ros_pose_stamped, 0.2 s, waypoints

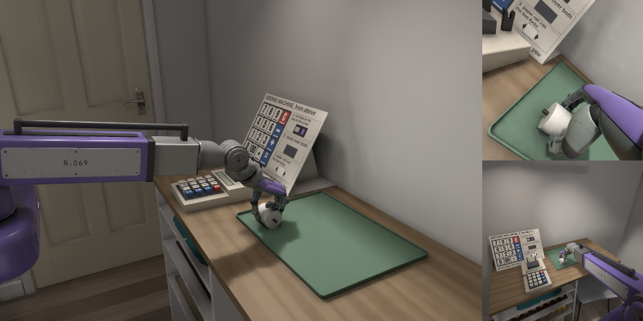R 718 -4 36, 0 1 -100, 100 0 0, 49, tips 15 14 122, 24 77 123, 6 78 123, -8 30 75, -17 31 67. Base. Camera 235 -856 558, 40 85 -34, 90 -44 -4
pose: {position: {x: 0.7183, y: -0.0040, z: 0.0365}, orientation: {x: -0.706, y: -0.709, z: -0.001, w: 0.003}}
gripper: {position: 0.0488}
thumb: {thumb_x: 0.0152, thumb_y: 0.0138, thumb_z: 0.1221}
index: {index_x: 0.0237, index_y: 0.0774, index_z: 0.1230}
middle: {middle_x: 0.0065, middle_y: 0.0778, middle_z: 0.1227}
ring: {ring_x: -0.0084, ring_y: 0.0304, ring_z: 0.0753}
little: {little_x: -0.0171, little_y: 0.0312, little_z: 0.0667}
base: {forward: 0.0000, left: 0.0000, turn_left: 0.000}

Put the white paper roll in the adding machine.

pose: {position: {x: 0.7188, y: -0.0031, z: 0.0461}, orientation: {x: -0.706, y: -0.709, z: -0.001, w: 0.003}}
gripper: {position: 0.0336}
thumb: {thumb_x: 0.0162, thumb_y: 0.0297, thumb_z: 0.1191}
index: {index_x: 0.0228, index_y: 0.0676, index_z: 0.1221}
middle: {middle_x: 0.0064, middle_y: 0.0679, middle_z: 0.1208}
ring: {ring_x: -0.0084, ring_y: 0.0294, ring_z: 0.0713}
little: {little_x: -0.0157, little_y: 0.0302, little_z: 0.0628}
base: {forward: 0.0001, left: 0.0000, turn_left: 0.000}
